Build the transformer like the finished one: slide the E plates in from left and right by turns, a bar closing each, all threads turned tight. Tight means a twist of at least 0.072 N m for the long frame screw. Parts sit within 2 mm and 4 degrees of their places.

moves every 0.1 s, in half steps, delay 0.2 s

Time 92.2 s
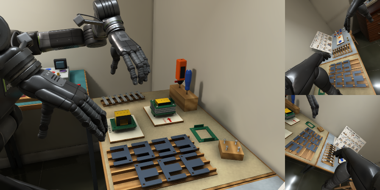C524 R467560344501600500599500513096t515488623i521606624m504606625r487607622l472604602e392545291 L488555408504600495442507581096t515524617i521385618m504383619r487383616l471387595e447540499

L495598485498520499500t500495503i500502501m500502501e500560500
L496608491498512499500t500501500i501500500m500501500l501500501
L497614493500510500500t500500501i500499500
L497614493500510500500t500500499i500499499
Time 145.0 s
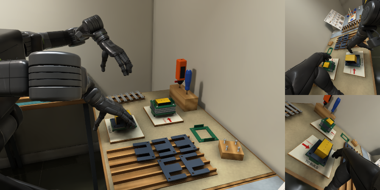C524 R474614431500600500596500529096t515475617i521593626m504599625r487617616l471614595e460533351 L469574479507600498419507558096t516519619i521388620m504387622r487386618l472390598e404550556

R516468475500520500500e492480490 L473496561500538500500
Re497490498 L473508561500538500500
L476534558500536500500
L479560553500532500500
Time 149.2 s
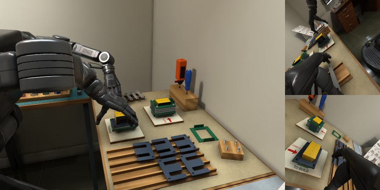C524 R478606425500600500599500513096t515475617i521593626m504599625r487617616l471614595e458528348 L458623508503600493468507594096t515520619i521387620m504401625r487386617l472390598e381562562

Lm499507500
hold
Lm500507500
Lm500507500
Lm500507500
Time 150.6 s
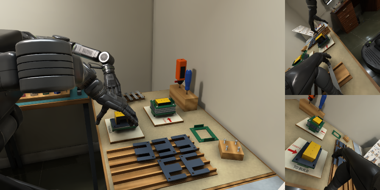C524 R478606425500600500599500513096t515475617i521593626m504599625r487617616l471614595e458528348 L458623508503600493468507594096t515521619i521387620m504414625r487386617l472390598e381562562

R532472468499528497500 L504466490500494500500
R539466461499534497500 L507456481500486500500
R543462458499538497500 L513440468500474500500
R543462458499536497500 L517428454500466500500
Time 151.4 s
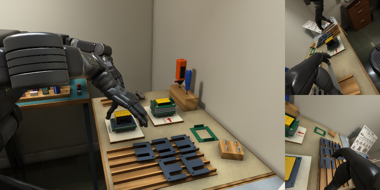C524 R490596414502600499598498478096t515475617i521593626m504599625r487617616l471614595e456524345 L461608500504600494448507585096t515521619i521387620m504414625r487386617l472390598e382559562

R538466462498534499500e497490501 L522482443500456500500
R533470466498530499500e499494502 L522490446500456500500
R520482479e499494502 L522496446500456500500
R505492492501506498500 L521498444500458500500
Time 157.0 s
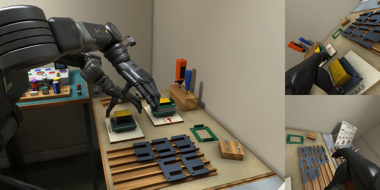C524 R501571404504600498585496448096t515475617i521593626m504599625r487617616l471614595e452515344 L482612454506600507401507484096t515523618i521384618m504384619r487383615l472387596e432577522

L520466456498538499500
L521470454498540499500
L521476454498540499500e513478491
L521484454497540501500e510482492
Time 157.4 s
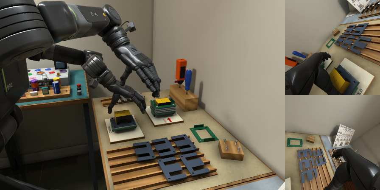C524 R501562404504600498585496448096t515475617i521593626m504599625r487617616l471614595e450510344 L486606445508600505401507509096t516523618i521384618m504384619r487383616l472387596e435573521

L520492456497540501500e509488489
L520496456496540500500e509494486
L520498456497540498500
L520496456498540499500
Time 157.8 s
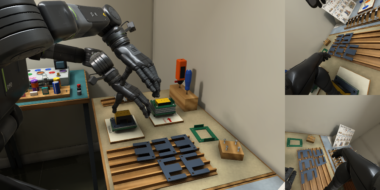C524 R501562404504600498585496448096t515475617i521593626m504599625r487617616l471614595e450509344 L490603436508600502407507536096t516523618i521384618m504384619r487383616l472387596e437570519

L520498456498540499500
L521498454497540501500
L521500454497540501500
L521504454497540501500
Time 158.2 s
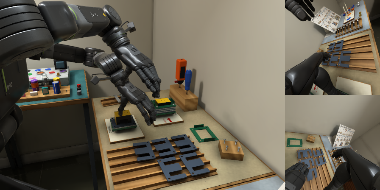C524 R501562404504600498585496448096t515475617i521593626m504599625r487617616l471614595e450510344 L495603427508600498420507560096t516523618i521384618m504384619r487383616l472387596e439568515

L520512456498540499500
L520522456498540499500
L520534456497540501500
L520544456497540501500
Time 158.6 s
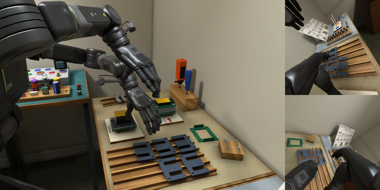C524 R501562404504600498585496448096t515475617i521593626m504599625r487617616l471614595e450509344 L499605418506600495440507580096t516523618i521384618m504384619r487383616l472387596e442568508

L520548456498540499500
L517544461498534499500
L514534471498528499500
L507518485
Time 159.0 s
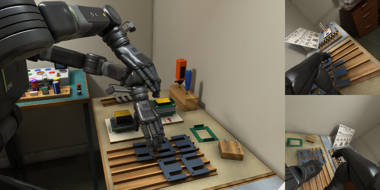C524 R501562404504600498585496448096t515475617i521593626m504599625r487617616l471614595e450509344 L504614409503600493463508593096t515523618i521384618m504384619r487383616l472387596e444571496

hold
L499498502
hold
hold
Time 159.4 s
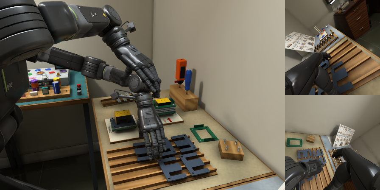C524 R501562404504600498585496448096t515475617i521593626m504599625r487617616l471614595e450509344 L505618406503600492472508596096t515523618i521384618m504384619r487383616l472387596e444573488

L497498501500502500500i501510505m500511505
Li501516506m500513504
Li500516505m500514503
Li499513503m500514502
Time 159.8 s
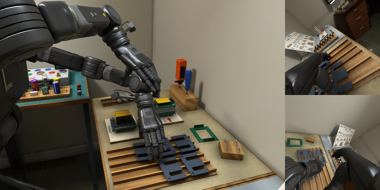C524 R501562404504600498585496448096t515475617i521593626m504599625r487617616l471614595e450509344 L505618406503600492473508596096t516523617i521389621m504389622r487383616l472387596e444573488

Li499510501
Li500506501
hold
hold
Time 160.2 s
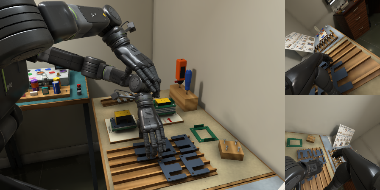C524 R501562404504600498585496448096t515475617i521593626m504599625r487617616l471614595e450509344 L505618406502600492473508596096t515523618i521407625m504405625r487383616l472387596e444573487

hold
hold
hold
L498496503
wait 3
L500508500500506500500e504494490
L502518497500510500500e503494481
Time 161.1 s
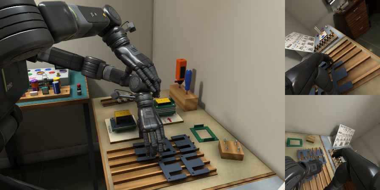C524 R501562404504600498585496448096t515475617i521593626m504599625r487617616l471614595e450509344 L505618406502600492473508596096t515523617i521408626m504406625r487383616l472387596e444573488

L500524496500510500500e501498479
L499524497498508499500e501502484
L497516501
hold
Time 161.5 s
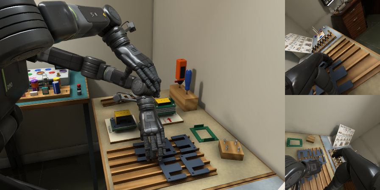C524 R501562404504600498585496448096t515475617i521593626m504599625r487617616l471614595e450509344 L506622405502600492478508597096t515523617i521408626m504406625r487383616l472387596e445572485

hold
L497498501
hold
Li500513500m500511500
hold
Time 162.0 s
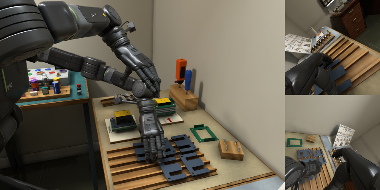C524 R501562404504600498585496448096t515475617i521593626m504599625r487617616l471614595e450509344 L506623405502600491479509597096t515523617i521408626m504406625r487383616l472387596e445572485

Li500512500m500511500
Li500514499m500508500
Lm500509500
Lt499498500m500509500
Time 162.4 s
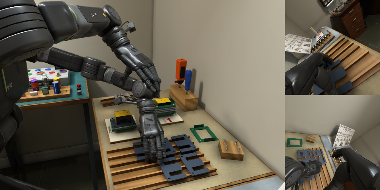C524 R501562404504600498585496448096t515475617i521593626m504599625r487617616l471614595e450509344 L506623405502600491479509597093t516524617i521416626m504416625r487383616l472387596e445573485

Lm500510500
Lt498497501i499510499m501511499
Lm501513497
hold
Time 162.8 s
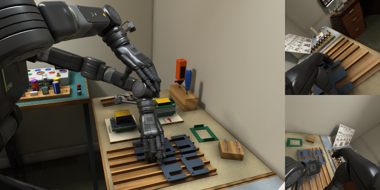C524 R501562404504600498585496448096t515475617i521593626m504599625r487617616l471614595e450509344 L506623405502600491479509597091t517524617i522418626m504419626r487383616l472387596e445572485

hold
L499490502
L499482502
L499474502e505480503
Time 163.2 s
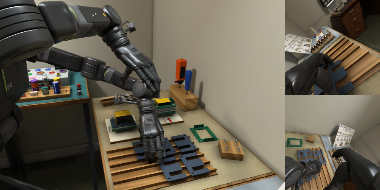C524 R501562404504600498585496448096t515475617i521593626m504599625r487617616l471614595e450510344 L506623405502600491479509597091t517525617i521419626m504420626r487383616l472387596e445572485

L496472502500498500500e506478509
L493466512501492498500e506480525
L488462523500484500500
L484448540500474500500
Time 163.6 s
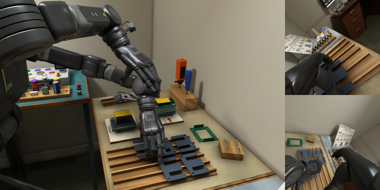C524 R501562404504600498585496448096t515475617i521593626m504599625r487617616l471614595e450509344 L506620405502600491479509597091t517525617i521419626m504420626r487383616l472387596e446570486

L476440549500464500500
L472436556500460500500
L472438556499458502500
L472450556499458502500
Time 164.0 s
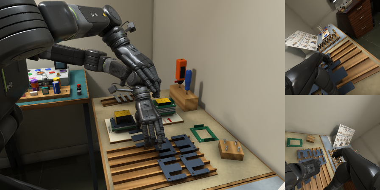C524 R501562404504600498585496448096t515475617i521593626m504599625r487617616l471614595e450509344 L504611412504600492464508593091t517525617i521419626m504420626r487383616l472387596e445565498

L473462554499458502500
L475476555500458500500
L475486555502458501500
L474494557501458503500e481492542
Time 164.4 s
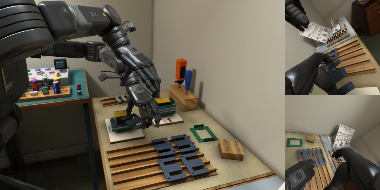C524 R501562404504600498585496448096t515475617i521593626m504599625r487617616l471614595e450509344 L498602422506600493439509579091t517525617i521419626m504420626r487383616l472387596e442559513

L473498554499458502500e480496539
L475498555500458500500e480500535
L473498554500460500500e481504530
L475498555502458501500e482502529
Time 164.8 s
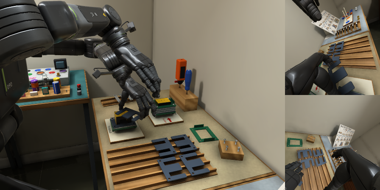C524 R501562404504600498585496448096t515475617i521593626m504599625r487617616l471614595e450509344 L494600433508600495419509558091t517525617i521419626m504420626r487383616l472387596e438557522

L475498555500458500500e483500527
L475496555500458500500
L473498554501458503500
L473498554501460503500
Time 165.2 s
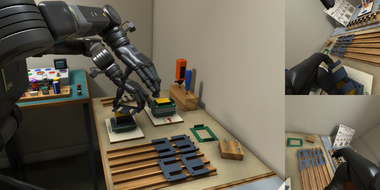C524 R501562404504600498585496448096t515475617i521593626m504599625r487617616l471614595e450509344 L489600444509600497406510533091t517525617i521419626m504420626r487383616l472387596e434558528

L475498555502460501500
L475496555500458500500
L476498553500458500500
L475500551500460500500e491488514
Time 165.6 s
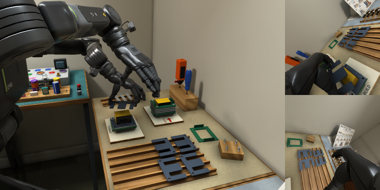C524 R501562404504600498585496448096t515475617i521593626m504599625r487617616l471614595e450510344 L485600455509600500401509506091t517525617i521419626m504420626r487383616l472387596e431559533

L479502546502464501500e493486512
L484514533502476501500e493498507
L491528518502486501500e494514506
L495528508
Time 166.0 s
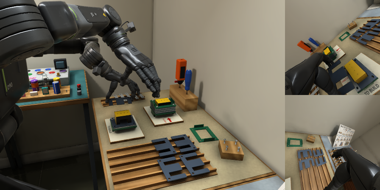C524 R501562404504600498585496448096t515475617i521593626m504599625r487617616l471614595e450510344 L480601466509600502403509478091t517525617i521419626m504420626r487383616l472387596e429558536

L498512503
hold
L497498498500500500500
hold
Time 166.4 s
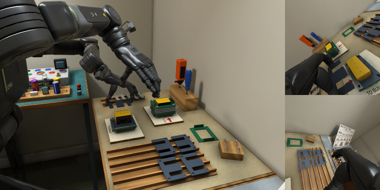C524 R501562404504600498585496448096t515475617i521593626m504599625r487617616l471614595e450510344 L479605468509600503404509472091t517525617i521419626m504420626r487383616l472387596e428560536

L498496499
hold
hold
hold
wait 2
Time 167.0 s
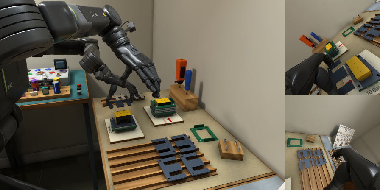C524 R501562404504600498585496448096t515475617i521593626m504599625r487617616l471614595e450510344 L479605468509600503404509472091t517525617i521419626m504420626r487383616l472387596e428560536

L498498499
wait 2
L498516496
L499536494
L501544491500502500500
L502536489
L502520485502502501500
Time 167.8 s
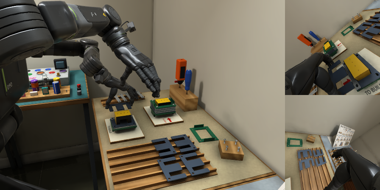C524 R501562404504600498585496448096t515475617i521593626m504599625r487617616l471614595e450510344 L479610468509600503404509472091t517525617i521419626m504420626r487383616l472387596e428562535

L503506483
L504502479
L504506474e516502479
L504510474e517504477
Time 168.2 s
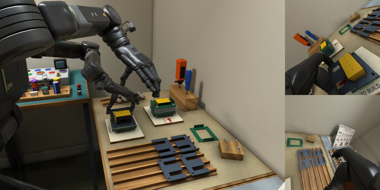C524 R501562404504600498585496448096t515475617i521593626m504599625r487617616l471614595e450510344 L480614465508600504404509474091t517525617i521419626m504420626r487383616l472387596e429565533

L504508474e516502479
L501506484e509506486
R497496501
hold
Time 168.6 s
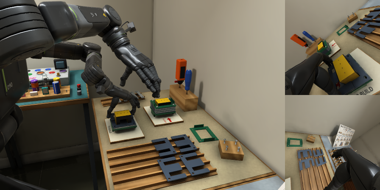C524 R501562404504600498585496448096t515475617i521593626m504599625r487617616l471614595e450510344 L482616460508600504404509474091t517525617i521419626m504420626r487383616l472387596e432566529

hold
Lt500499500i500488499m500487500
Li499486499m500486501
Li499486499m501486501
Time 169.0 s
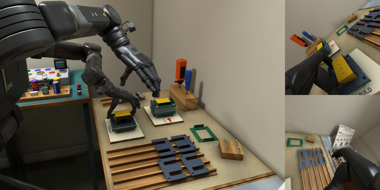C524 R501562404504600498585496448096t515475617i521593626m504599625r487617616l471614595e450509344 L482617460508600504404509473091t517525617i521419626m504419626r487383616l472387596e433566528

Lm500486499
Li501499500m500494499
Li501503501m499498499
Lm500502500
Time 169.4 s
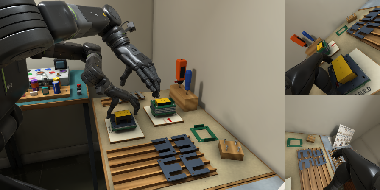C524 R501562404504600498585496448096t515475617i521593626m504599625r487617616l471614595e450509344 L482616459508600504404509474096t517524617i520403625m505401627r487383616l472387596e433566528

Lm500502500
hold
hold
L488496519497498505500
L477494537495496508500
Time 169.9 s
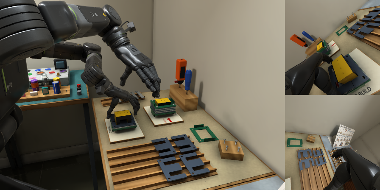C524 R501562404504600498585496448096t515475617i521593626m504599625r487617616l471614595e450510344 L482616460508600504404509474096t517524617i521407626m504402626r487383616l472387596e433566528

L462492545494494510500
L450494535495494511500
L439496511m500500499
L434500489i500503500e495504504
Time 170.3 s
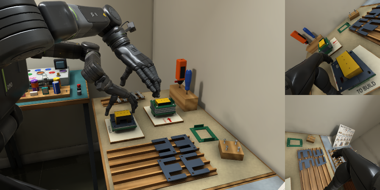C524 R501562404504600498585496448096t515475617i521593626m504599625r487617616l471614595e450510344 L478616465504600501404504471096t517524617i521407626m504402626r487383616l472387596e429566533

L445498475e508504491
L463498472
L483498471t500501500i500499500
L499498468
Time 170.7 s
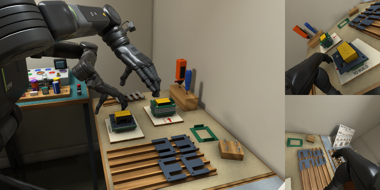C524 R501562404504600498585496448096t515475617i521593626m504599625r487617616l471614595e450509344 L466616465501600500405501470096t517524617i521407625m504402625r487383616l472387596e427567535

L506498468
L506498471i501499500
L504498482i501500500
L500498493
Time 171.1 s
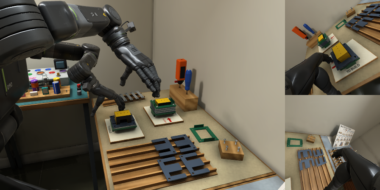C524 R501562404504600498585496448096t515475617i521593626m504599625r487617616l471614595e450510344 L465616459500600500405500470096t517525617i521406625m504402625r487383616l472387596e431568530

L497496505i501501500
L496494510i502502500
hold
L498496503i500501500
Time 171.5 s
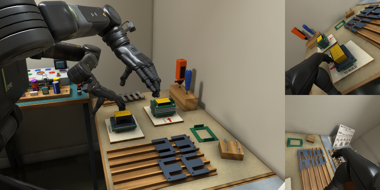C524 R501562405504600498585496448096t515475617i521593626m504599625r487617616l471614595e450510344 L465616457500600500405500469096t517525617i521406625m504402625r487383616l472387596e432569528

L497498501i499499500
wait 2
L497490501t498493503i500482496m500487497r500505503l500504503
L498484503t498495502i500480495m500485496r500503502l500502502
L498478511500506500500
